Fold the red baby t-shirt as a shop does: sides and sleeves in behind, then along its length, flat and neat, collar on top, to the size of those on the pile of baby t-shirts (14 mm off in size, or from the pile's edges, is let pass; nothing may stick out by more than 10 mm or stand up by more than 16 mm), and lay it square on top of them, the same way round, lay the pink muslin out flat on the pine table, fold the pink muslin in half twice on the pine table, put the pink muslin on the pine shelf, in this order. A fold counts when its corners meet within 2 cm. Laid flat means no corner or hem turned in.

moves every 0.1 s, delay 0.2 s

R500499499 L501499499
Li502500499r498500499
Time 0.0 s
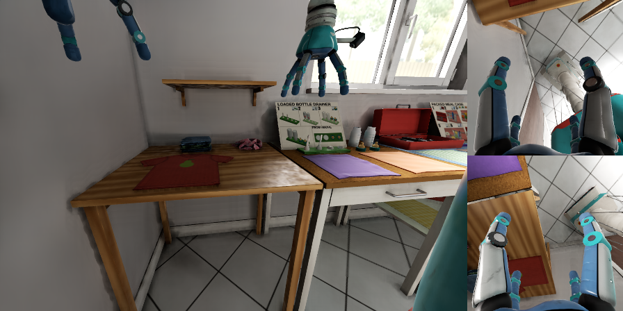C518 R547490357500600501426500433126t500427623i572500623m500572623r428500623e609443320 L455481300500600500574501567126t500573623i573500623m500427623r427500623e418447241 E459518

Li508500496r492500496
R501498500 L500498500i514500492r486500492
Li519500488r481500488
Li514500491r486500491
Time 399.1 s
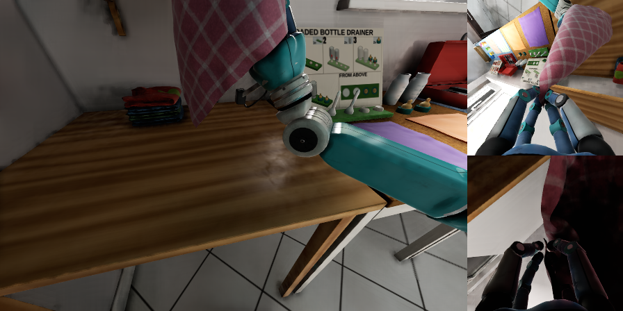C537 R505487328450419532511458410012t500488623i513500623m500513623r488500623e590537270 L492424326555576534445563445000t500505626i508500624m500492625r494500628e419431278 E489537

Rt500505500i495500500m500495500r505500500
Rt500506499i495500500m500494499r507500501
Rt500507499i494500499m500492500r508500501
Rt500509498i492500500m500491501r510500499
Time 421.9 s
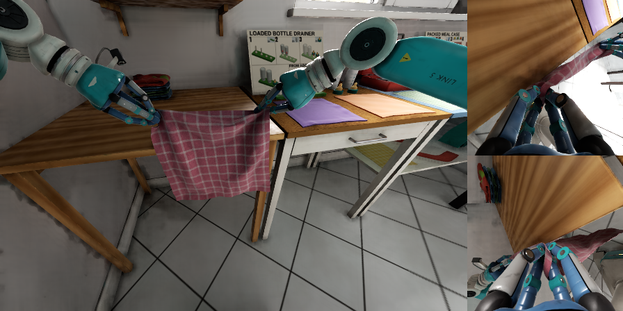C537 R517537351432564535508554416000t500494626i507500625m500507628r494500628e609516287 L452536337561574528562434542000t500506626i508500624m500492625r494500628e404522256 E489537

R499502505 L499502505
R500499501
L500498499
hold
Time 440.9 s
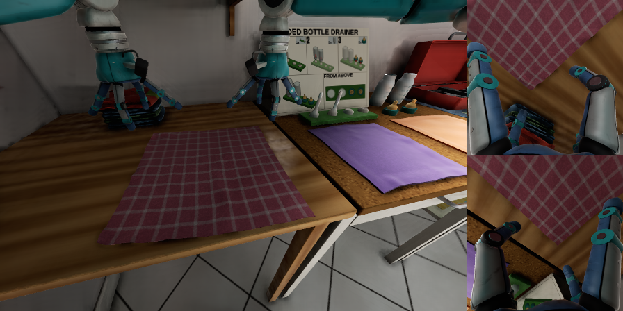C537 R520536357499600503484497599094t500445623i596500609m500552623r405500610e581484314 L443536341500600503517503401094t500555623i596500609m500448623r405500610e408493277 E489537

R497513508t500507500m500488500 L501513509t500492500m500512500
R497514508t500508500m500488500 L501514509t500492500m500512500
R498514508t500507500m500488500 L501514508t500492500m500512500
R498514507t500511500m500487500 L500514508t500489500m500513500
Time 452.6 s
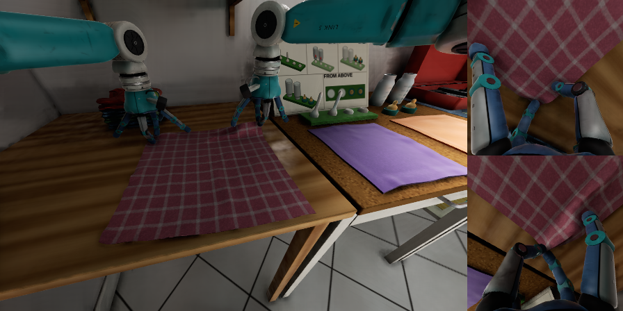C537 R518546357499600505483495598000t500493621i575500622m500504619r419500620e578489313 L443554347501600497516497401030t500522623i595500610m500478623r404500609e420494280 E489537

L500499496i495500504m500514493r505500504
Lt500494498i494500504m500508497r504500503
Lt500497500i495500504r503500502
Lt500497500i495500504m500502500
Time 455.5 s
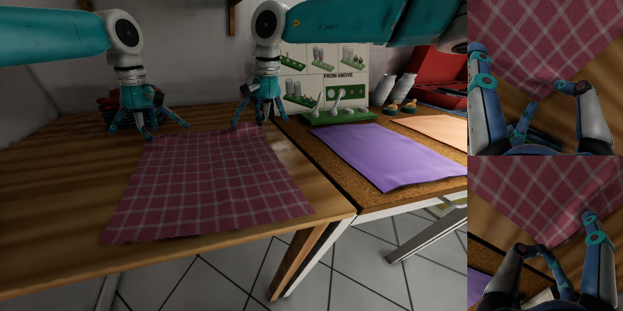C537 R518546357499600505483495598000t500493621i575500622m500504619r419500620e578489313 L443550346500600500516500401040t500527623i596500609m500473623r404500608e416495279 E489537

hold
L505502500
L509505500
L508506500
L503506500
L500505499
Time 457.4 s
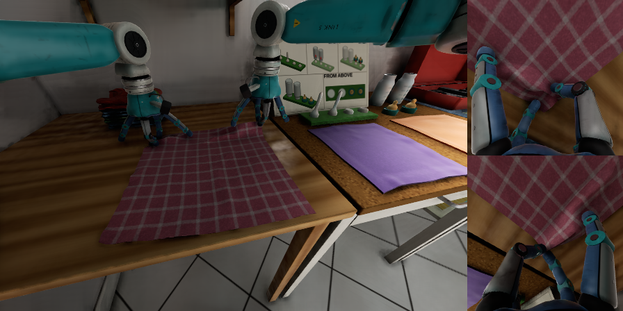C537 R518546357499600505483495598000t500493621i575500622m500504619r418500619e578489313 L446555345500600500516500401026t500520621i589500614m500480621r411500614e417497278 E489537

Lt500499500i501500499
Lt500499500m500502500r502500501
Lt500499500
Lt500499500
Lt500499500m500501500
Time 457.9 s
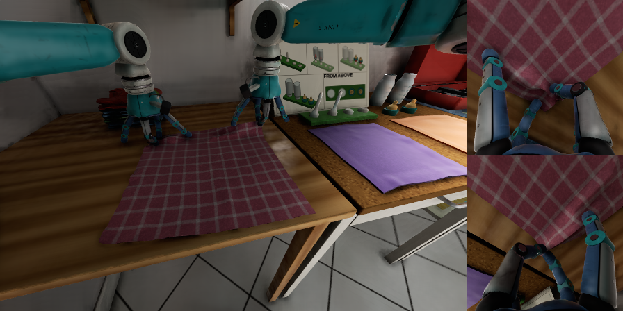C537 R518546357499600505483495598000t500493621i575500622m500504619r418500619e578489313 L446555345500600500516500401023t500519621i586500617m500482621r416500617e417497278 E489537

hold
Lm500501500
Lt500499501
L501499499
L501499498t500499500m500501500
L501500497t500499500m500502500
L501499496t500499500
L500499496
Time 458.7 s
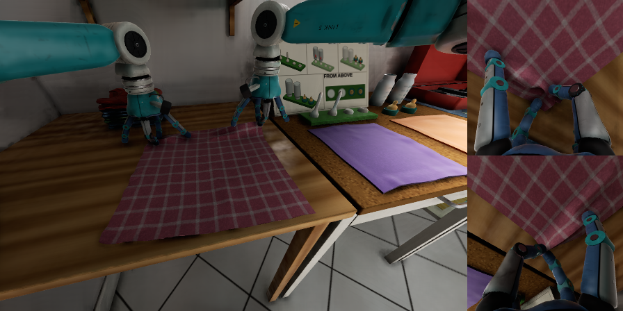C537 R518546357499600505483495598000t500493621i575500622m500504619r418500619e578489313 L446555344500600500516500401018t500516621i585500618m500484621r417500618e417498278 E489537

L500499497m500501500
L500499497t500500501m500502500
L500499498
Lt500499500
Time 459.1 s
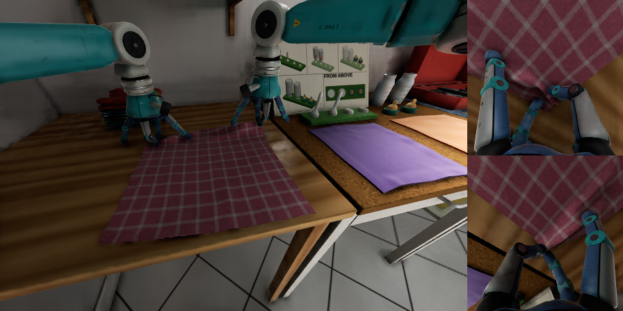C537 R518546357499600505483495598000t500493621i575500622m500504619r417500619e578489313 L447555343500600500516500401015t500514621i585500618m500486621r417500618e416498277 E489537

Lt500499500m500502499
hold
Lm500501500
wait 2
Lt500499500m500501500
Lt500496499i504500497m500506498
Lt500492496i503500498m500512493r502500501
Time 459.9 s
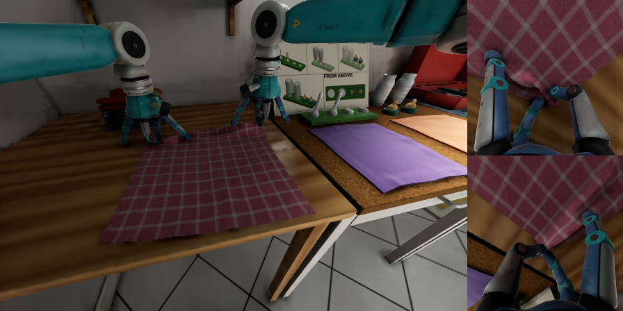C537 R518546357499600505483495598000t500493621i575500622m500504619r417500619e578489313 L447555343500600500516500401011t500512621i585500618m500488621r417500618e416499277 E489537

Lt500491496i502500499m500513493r504500502
Li500500499r505500503
Lt500494497i499500501r505500502
Lt500493497i498500501m500509495r504500502
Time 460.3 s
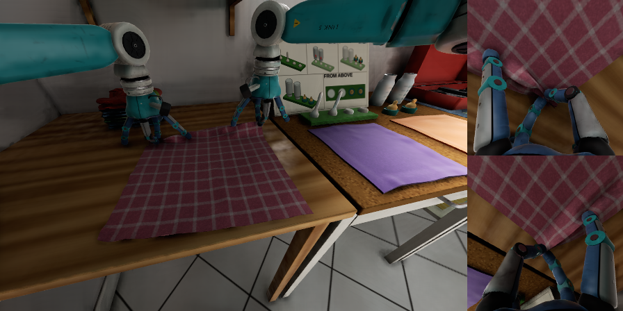C537 R518546357499600505483495598000t500493621i575500622m500504619r417500619e578489313 L447555343500600500516500401000t500508619i586500617m500494618r419500619e416499277 E489537

Li495500503
Li497500502m500510494
Lt500493496i497500502r501500501
Li498500501m500511494
L500498499i499500500
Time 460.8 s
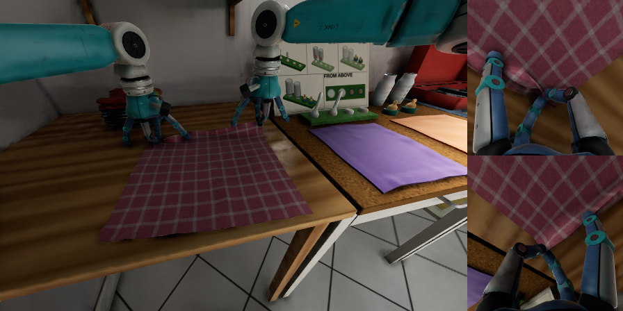C537 R518546357499600505483495598000t500493621i575500622m500504619r417500619e578489313 L447555343500600500516500401000t500507620i582500619m500494619r424500621e416499277 E489537

L501495499t500492496
L501493499i498500501
L502489499i497500502m500511493
L502488498501500500500t500491495i496500502m500512493
L501487496502500500500i498500501
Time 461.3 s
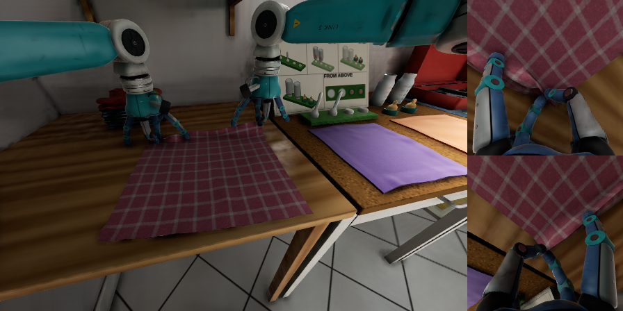C537 R518546357499600505483495598000t500493621i575500622m500504619r417500619e578489313 L447554343500600500516500401000t500507621i580500620m500494619r424500622e416498277 E489537

L500488495503500500500
L501489495503500500500
L501490495
L501492496501500501500
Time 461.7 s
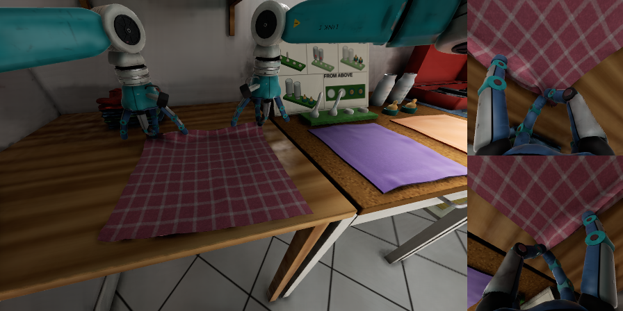C537 R518546357499600505483495598000t500493621i575500622m500504619r417500619e578489313 L447549342500600503516503401000t500507621i577500622m500494620r424500622e413498277 E489537

L500494497
L500497498501500500500
hold
hold
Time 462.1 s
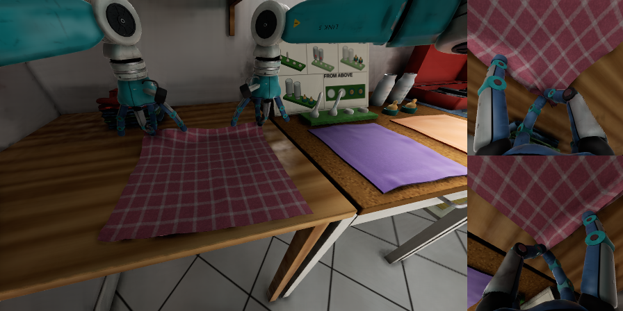C537 R518546357499600505483495598000t500493621i575500622m500504619r417500619e578489313 L448546340499600505516505401000t500507621i577500622m500494620r424500622e411498276 E489537

hold
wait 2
R501496496501500500500 L501496498
R502493493 L501494495501500500500
R503491489502500501500 L501491492502500501500
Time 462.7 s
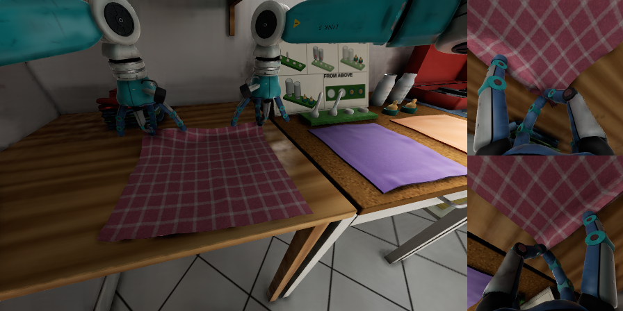C537 R518546357499600505483495598000t500493621i575500622m500504619r417500619e578489313 L448546340499600505516505401000t500507621i577500622m500494620r424500622e410498276 E489537

R503489487502500501500 L501490491502500501500
R503488486502500500500 L501490490502500500500
R503487486502500500500 L501490490502499500500
R502487485502500500500 L501490489502500500500e491499497
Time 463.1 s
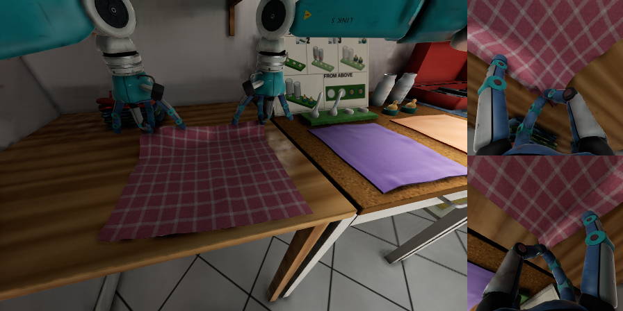C537 R519542353498600508483492598000t500493621i575500622m500504619r417500619e582489312 L448543337499600508516508402000t500507621i577500622m500494620r424500622e408499275 E489537

R503488485502500500500 L502490489502500500500
R503488485502500501500 L502490489502500500500
R503488486502500501500 L502490490502500501500
R503488485502500500500 L501490489503500501500
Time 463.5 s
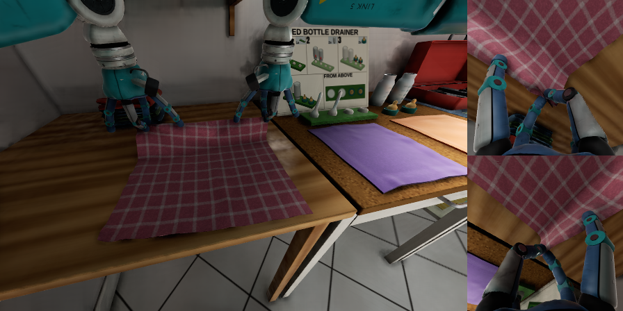C537 R520538347498599511483489598000t500493621i575500622m500504619r417500619e587487312 L449539333499599511516511402000t500507621i577500622m500494620r424500622e404499273 E489537

R503489485502500500500 L501491488
R503488485502500500500 L501491488502500500500
R503489486502500500500 L502491489503500500500
R502488485503500501500 L502491489503500501500e492498497
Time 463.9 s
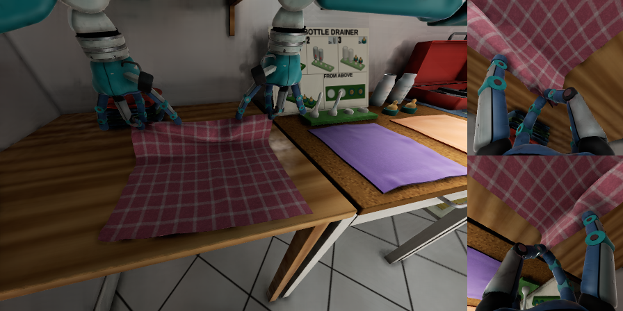C537 R522533341498599514483485597000t500493621i575500622m500504619r417500619e592485311 L449536329498599514516514402000t500507621i577500622m500494620r424500622e401499271 E489537

R502488485503500501500 L502491488502500501500e491494498
R502489486502500500500 L502491488502500500500e491493498
R502491487502500500500 L502492489502500500500e492494498
R501492490 L501494491e493494499
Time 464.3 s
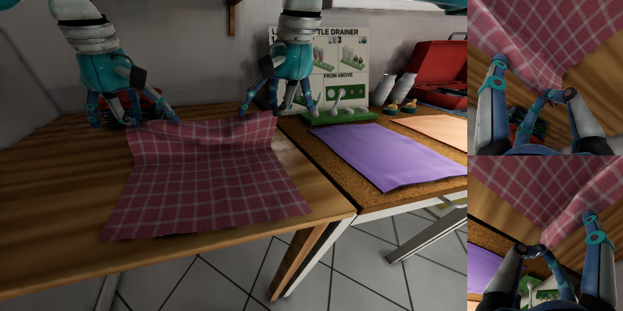C537 R523529335497598519483481597000t500493621i575500622m500504619r417500619e595484311 L450532324497598518516518403000t500507621i577500622m500494620r424500622e398498270 E489537

R501494493 L501496494501500500500e494493500
R501496496 L501497497
R500497498501500500500 L500497498
R500498499
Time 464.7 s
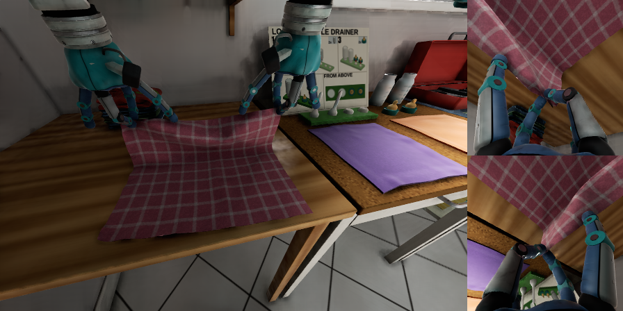C537 R523526332497598520484480597000t500493621i575500622m500504619r417500619e596483310 L450531321497598520516520403000t500507621i577500622m500494620r424500622e395496270 E489537

hold
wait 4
R500498500 L500498500
R500498501 L500498502 B499500500
R499498503 L499498503 B496500500
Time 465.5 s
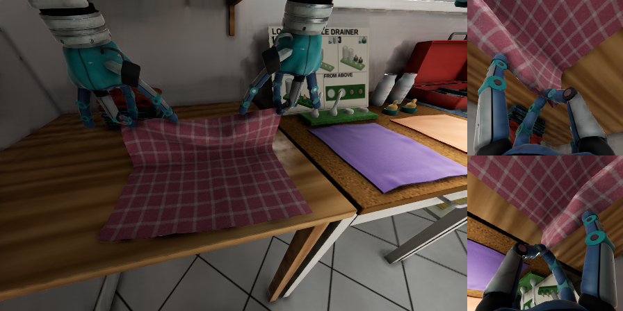C537 R523526332497598521484479596000t500493621i575500622m500504619r417500619e596483310 L451531321497598520516520403000t500507621i577500622m500494620r424500622e395495270 E489537

R499498505 L499498504 B494500500
R499498506 L499498506 B493500500
R498499508 L499499509 B492500500
R498499510 L498499510 B490500500
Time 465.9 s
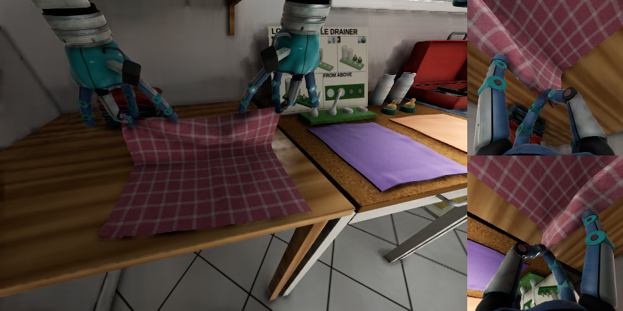C537 R523526333497598521484479596000t500493621i575500622m500504619r417500619e596483311 L450530323497598520516520403000t500507621i577500622m500494620r424500622e395495270 E489537

R498498511 L497498510 B488500500
R497498511 L498498511 B487500500
R497498513 L498499513 B486500500
R497499515 L497499515 B485500500
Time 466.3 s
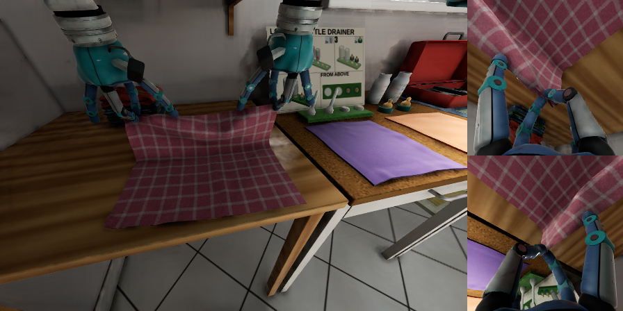C537 R522526338497598521484479596000t500493621i575500622m500504619r417500619e594482311 L449530327497598520516520403000t500507621i577500622m500494620r424500622e396494271 E489537

R497498514 L497498514501500500500 B484500500
R497498515 L497498515 B484500500
R497498515 L497498515 B483500500
R497499516 L497499516 B483500500
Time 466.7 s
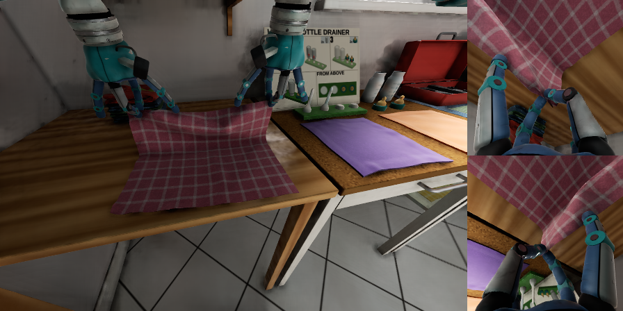C537 R520526344497598520484479596000t500493621i575500622m500504619r417500619e591481312 L448531333497598520516520403000t500507621i577500622m500494620r424500622e399492273 E489537

R497499515e491502502 L497498515 B484500500
R497498515e490502502 L496498515 B484500500
R497499515 L497499515 B484500500
R497498514 L497499513 B485500500
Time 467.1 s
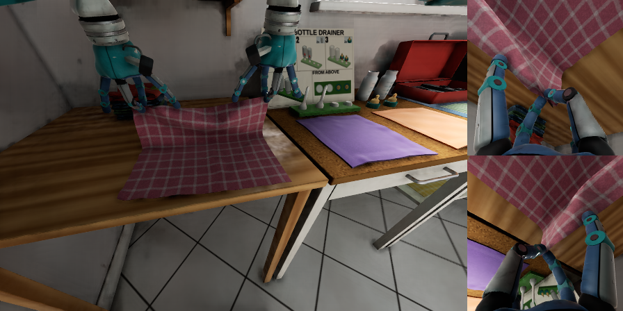C537 R519526351497598521484479596000t500493621i575500622m500504619r417500619e588481313 L446530340497598520516521403000t500507621i577500622m500494620r424500622e402490275 E489537

R497499513 L497498513 B486500500
R497499513 L497498513 B487500500
R498498511 L498498511 B488500500
R498498509 L499498509 B489500500
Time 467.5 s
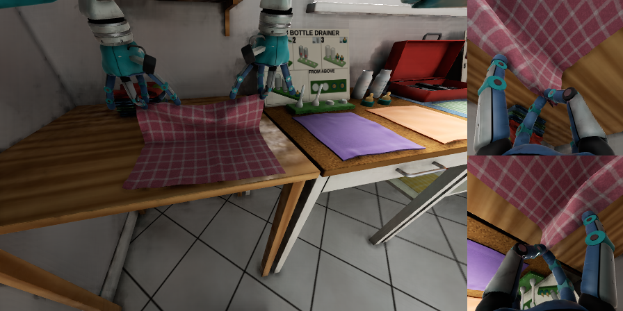C537 R517527357497598520484479596000t500493621i575500622m500504619r417500619e584481314 L445531347497598520516521403000t500507621i577500622m500494620r424500622e405488277 E489537

R498498507 L499498507 B491500500
R499499506 L499499506 B493500500
R499499505 L499499505 B494500500
R499498504 L499498503 B496500500
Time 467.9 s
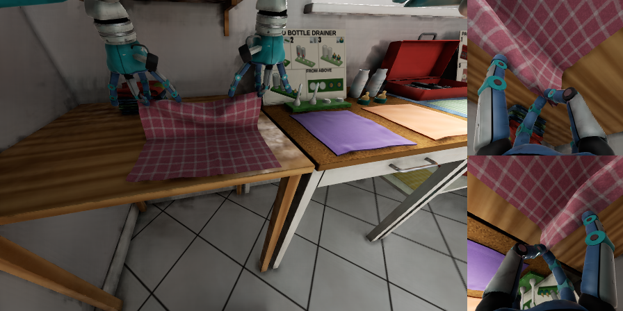C537 R517526362497598520484479596000t500493621i575500622m500504619r417500619e581480315 L444531351497598521516521403000t500507621i577500622m500494620r424500622e408487279 E489537

L499498501
R500499500
hold
hold
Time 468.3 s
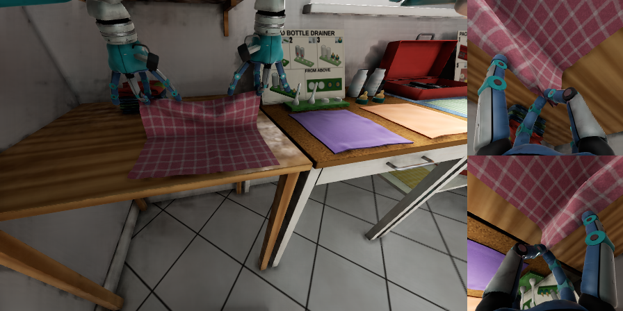C537 R516526363497598521484479596000t500493621i575500622m500504619r417500619e580480315 L444531353497598521516521403000t500507621i577500622m500494620r424500622e409486280 E489537

hold
hold
hold
hold
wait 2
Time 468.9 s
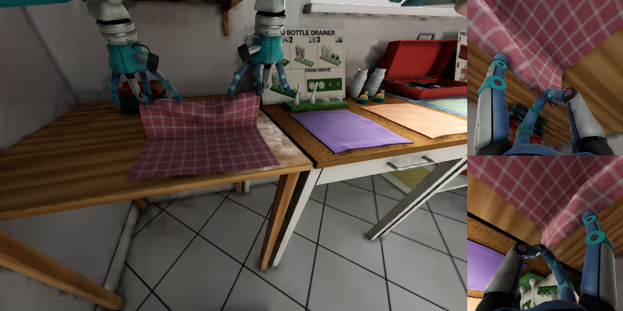C537 R516527363497598520484479596000t500493621i575500622m500504619r417500619e580480315 L444531353497598521516521404000t500507621i577500622m500494620r424500622e409486280 E489537

hold
R500500495501500500500 L501499496501500500500
R501502491502500500500 L501500493502500500500
R502504487503500501500 L501502490503500501500
R503505485504500501500 L501503489504500501500
R503506484504500501500 L501504488504500501500
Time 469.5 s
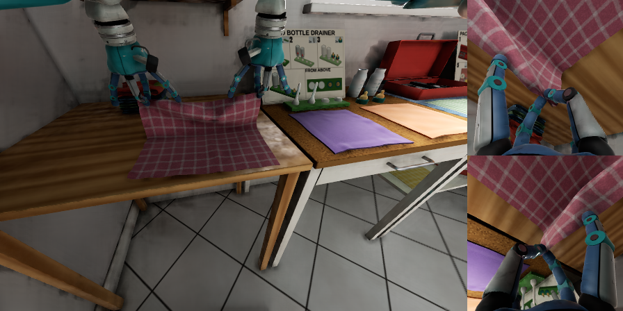C537 R516528361496597522484477596000t500493621i575500622m500504619r417500619e581481314 L444531351497597522516523404000t500507621i577500622m500494620r424500622e408487279 E489537

R502506483505500501500 L501504487504500501500
R502506484504500501500 L502504487505500500500
R502507484504500501500 L502505487505500500500
R502507484504500500500 L501506487504500501500
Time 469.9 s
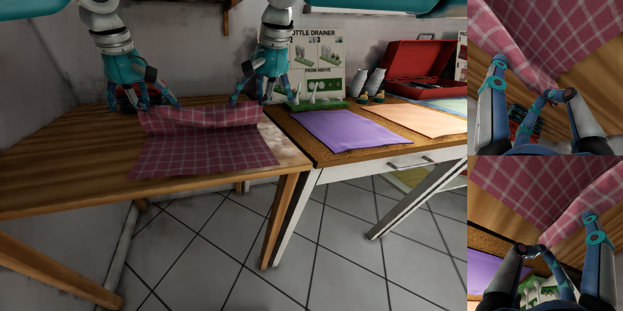C537 R517531355495596529484471594000t500493621i575500622m500504619r417500619e587483313 L444533347495596528515529406000t500507621i577500622m500494620r424500622e403491276 E489537

R503508484504500500500 L501505488504500501500
R503508485504500501500 L501506488504500501500
R502508485505500501500 L502506487504500501500
R502507485505500501500 L502506487505500501500
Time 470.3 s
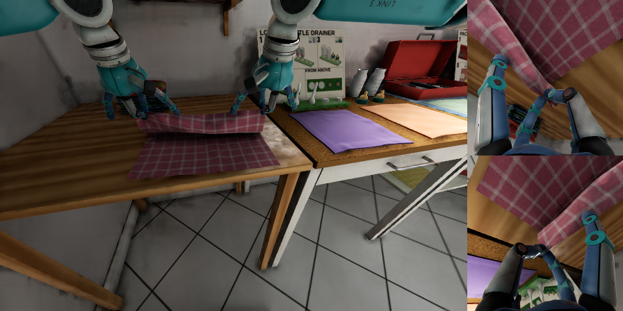C537 R518534349494594534484465592000t500493621i575500622m500504619r417500619e591486311 L445536342495594535515535408000t500507621i577500622m500494620r424500622e399495272 E489537

R502508485505500501500 L502506488506500501500
R502509485506500501500 L502508488506500501500
R502509485506500501500 L502508488505500501500
R502509485505500501500 L501508487505500501500
